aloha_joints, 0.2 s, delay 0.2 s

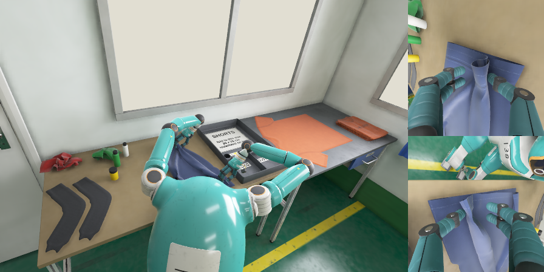R joints 111 78 -68 125 128 -73 -61, 348 -93 848, -38 42 -82, -51 65 57, 37, tips 0 -28 146, 12 27 147, -12 27 147. L joints 136 36 -118 46 -70 109 -15, 611 239 840, -32 52 -79, 62 -52 -59, 39, tips 0 29 145, 12 -27 147, -12 -27 147. Torso joints 300. Base. Camera -557 -23 1727, 83 7 -55, 13 -99 8
[2.376, 0.623, -2.053, 0.801, -1.213, 1.908, -0.266, 0.31, 0.000, 0.029, 0.145, 0.012, -0.027, 0.147, -0.012, -0.027, 0.147, 1.942, 1.362, -1.181, 2.181, 2.240, -1.270, -1.058, 0.30, 0.000, -0.028, 0.146, 0.012, 0.027, 0.147, -0.012, 0.027, 0.147, 0.300, 0.000, 0.000, 0.000]

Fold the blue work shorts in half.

[2.384, 0.623, -1.996, 0.755, -1.190, 1.849, -0.312, 0.37, 0.000, 0.032, 0.145, 0.012, -0.031, 0.147, -0.012, -0.031, 0.147, 2.016, 1.366, -1.192, 2.200, 2.160, -1.335, -0.989, 0.36, 0.000, -0.032, 0.146, 0.012, 0.031, 0.147, -0.012, 0.031, 0.147, 0.304, 0.000, 0.000, 0.000]
